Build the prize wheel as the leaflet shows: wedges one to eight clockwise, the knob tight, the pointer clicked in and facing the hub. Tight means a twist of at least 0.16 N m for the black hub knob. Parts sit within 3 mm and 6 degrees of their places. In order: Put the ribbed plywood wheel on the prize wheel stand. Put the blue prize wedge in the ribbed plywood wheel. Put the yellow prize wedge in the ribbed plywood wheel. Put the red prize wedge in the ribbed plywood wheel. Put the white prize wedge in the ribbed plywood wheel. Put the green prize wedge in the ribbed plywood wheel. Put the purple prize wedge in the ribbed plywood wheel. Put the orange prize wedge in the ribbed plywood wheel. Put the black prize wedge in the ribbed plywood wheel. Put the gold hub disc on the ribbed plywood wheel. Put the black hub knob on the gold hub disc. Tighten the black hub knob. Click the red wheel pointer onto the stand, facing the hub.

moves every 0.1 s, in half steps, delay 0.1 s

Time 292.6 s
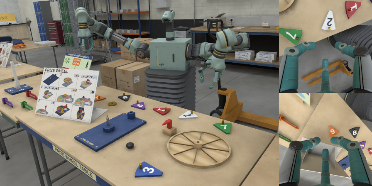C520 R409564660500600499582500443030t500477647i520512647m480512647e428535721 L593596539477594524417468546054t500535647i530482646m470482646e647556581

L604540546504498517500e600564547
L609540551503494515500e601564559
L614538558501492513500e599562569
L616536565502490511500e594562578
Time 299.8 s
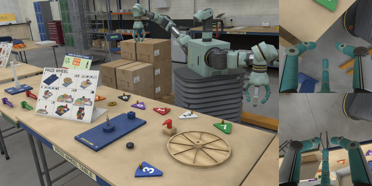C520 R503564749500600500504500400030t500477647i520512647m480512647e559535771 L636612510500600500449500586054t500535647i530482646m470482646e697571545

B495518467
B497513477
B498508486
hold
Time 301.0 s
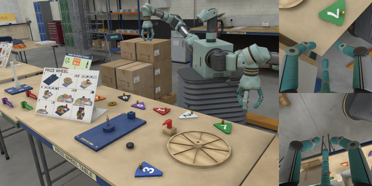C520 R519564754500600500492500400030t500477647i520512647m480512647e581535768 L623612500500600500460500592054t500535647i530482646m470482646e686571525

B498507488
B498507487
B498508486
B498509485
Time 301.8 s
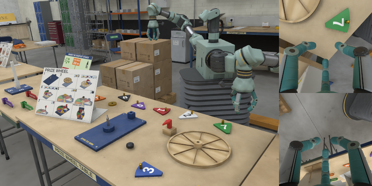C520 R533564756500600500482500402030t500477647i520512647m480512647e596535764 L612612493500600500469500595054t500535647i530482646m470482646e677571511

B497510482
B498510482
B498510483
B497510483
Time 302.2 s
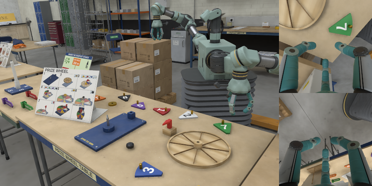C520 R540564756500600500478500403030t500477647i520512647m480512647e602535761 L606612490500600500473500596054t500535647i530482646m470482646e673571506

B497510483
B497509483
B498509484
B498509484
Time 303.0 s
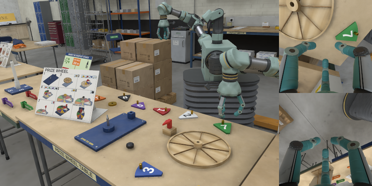C520 R553564756500600500469500405030t500477647i520512647m480512647e616535755 L594612485500600500483500598054t500535647i530482646m470482646e662571494

B498506490
B499505491
B499504492
B499503494
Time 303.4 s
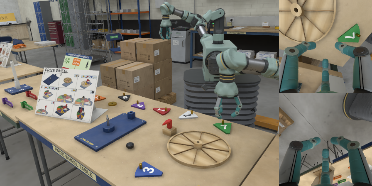C520 R558564756500600500466500406030t500477647i520512647m480512647e622535752 L590612483500600500486500599054t500535647i530482646m470482646e658571490

B499502495
hold
B500501498
hold
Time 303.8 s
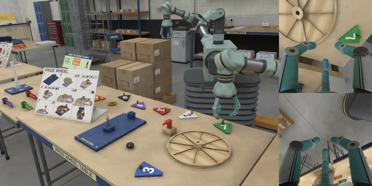C520 R560564756500600500465500406030t500477647i520512647m480512647e623535752 L589612483500600500487500599054t500535647i530482646m470482646e657571489

hold
hold
hold
hold
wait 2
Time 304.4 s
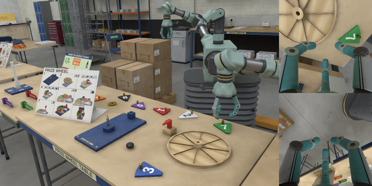C520 R560564756500600500464500407030t500477647i520512647m480512647e623535752 L589612483500600500487500599054t500535647i530482646m470482646e657571489

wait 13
Le504472507
Le509448514
Le510434519
Le507432520
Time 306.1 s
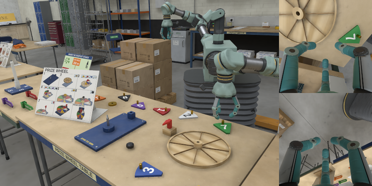C520 R560564756500600500465500407030t500477647i520512647m480512647e623535752 L589612483500600500487500599054t500535647i530482646m470482646e657566490

Le505430522
Le500424525
Le495420528
Le491420529
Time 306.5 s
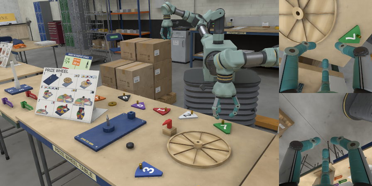C520 R560564756500600500465500407030t500477647i520512647m480512647e623535752 L589612483501600500487500599054t500535647i530482646m470482646e658553494

Le491444520
hold
hold
hold
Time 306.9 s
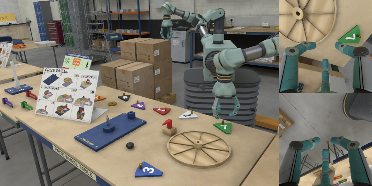C520 R560564756500600500465500407030t500477647i520512647m480512647e623535752 L589612483500600500487500599054t500535647i530482646m470482646e657542498

B500501499
B498506489
B496515472
B494524455
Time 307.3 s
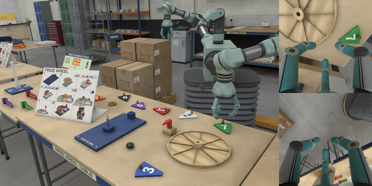C520 R563565757500600499462499407030t500477647i520512647m480512647e629535749 L586612483500600499489501599054t500535647i530482646m470482646e652542494

B493528447
B493527450
B494521461
B497511479
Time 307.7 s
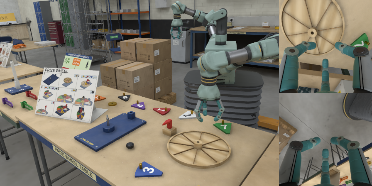C520 R584563751500600500449500414030t500477647i520512647m480512647e648535736 L567613477500600500504500600054t500535647i530482646m470482646e635542480

hold
hold
hold
hold
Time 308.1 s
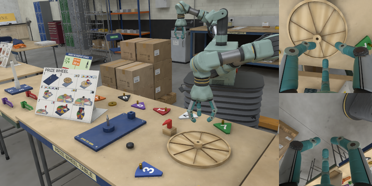C520 R587564752500600500447500415030t500477647i520512647m480512647e649535735 L564612478500600500506500600054t500535647i530482646m470482646e633542480

hold
hold
hold
hold
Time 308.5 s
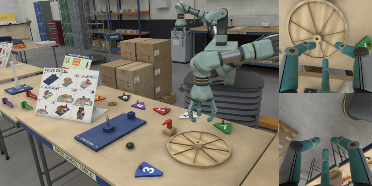C520 R587564751500600500447500415030t500477647i520512647m480512647e649535735 L564612478500600500506500600054t500535647i530482646m470482646e633542480

hold
hold
hold
Le501510496
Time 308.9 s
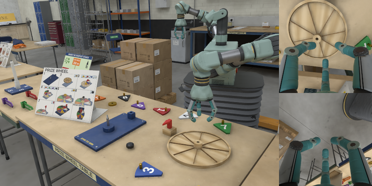C520 R587564752500600500447500415030t500477647i520512647m480512647e649535735 L564612478500600500506500600054t500535647i530482646m470482646e633542480

Le504540484
Le504570474
Le501586469
Le496584472
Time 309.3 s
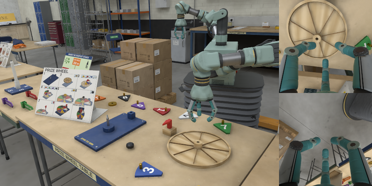C520 R587564752500600500447500415030t500477647i520512647m480512647e649535735 L564612478500600500506500600054t500535647i530482646m470482646e634549477

Le492586473
Le487584476
Le484578480
Le477568484
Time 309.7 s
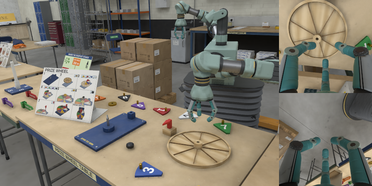C520 R587564751500600500447500415030t500477647i520512647m480512647e649535735 L564612478500600500506500600054t500535647i530482646m470482646e632568472

Le479562487
Le476558488
Le475554492
hold
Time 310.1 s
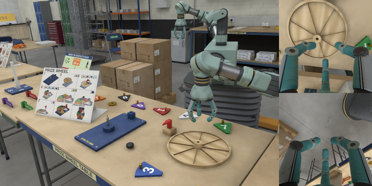C520 R587564751500600500447500415030t500477647i520512647m480512647e649535735 L564612478500600500506500600054t500535647i530482646m470482646e630577470

Le486520497
hold
hold
hold
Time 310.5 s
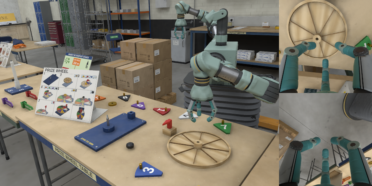C520 R587564751500600500447500415030t500477647i520512647m480512647e649535735 L564612478500600500506500600054t500535647i530482646m470482646e627582469

hold
Le506486501
Le512472503
Re498500501 Le519456507
Le520446509
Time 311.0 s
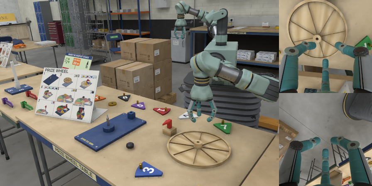C520 R587564751500600500447500415030t500477647i520512647m480512647e649535735 L564612478500600500506500600054t500535647i530482646m470482646e629578470

Le524438512
Le519430515
Le519428517
Le516424520
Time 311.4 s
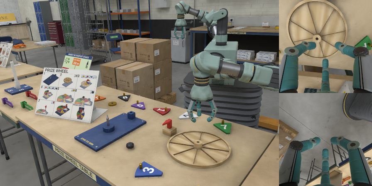C520 R587564751500600500447500415030t500477647i520512647m480512647e649535735 L564612478501600500506500600054t500535647i530482646m470482646e632565472

Le513420524
Le508416527
Le501412529
Le496412532
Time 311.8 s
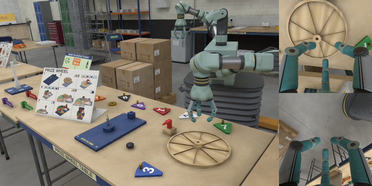C520 R587564751500600500447500415030t500477647i520512647m480512647e649535735 L564612478501600500506500600054t500535647i530482646m470482646e634550477

hold
hold
hold
hold
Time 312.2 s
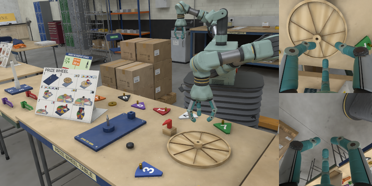C520 R587564752500600500447500415030t500477647i520512647m480512647e649535735 L564612478500600500506500600054t500535647i530482646m470482646e633543479

hold
hold
L497494489
L491492477
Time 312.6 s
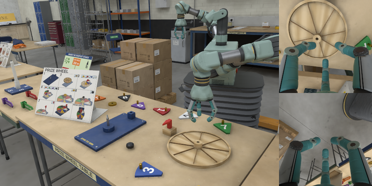C520 R587564751500600500447500415030t500477647i520512647m480512647e649535735 L564612478500600500506500600054t500535647i530482646m470482646e633543479

L486504466
L485524461
L488554466
L491574477
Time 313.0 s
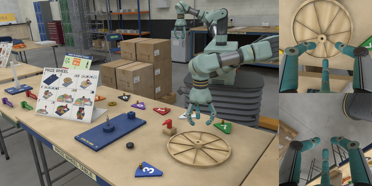C520 R587564752500600500447500415030t500477647i520512647m480512647e649535735 L561614472500600500506500600054t500535647i530482646m470482646e631543478

L495578488
L498568493
L501552496
L502538500
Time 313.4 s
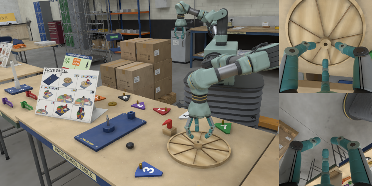C520 R587564751500600500447500415030t500477647i520512647m480512647e649535735 L560629470500600500506500600054t500535647i530482646m470482646e627551474

L502520500
hold
hold
hold
L502516499t500491500i493504500m507504500
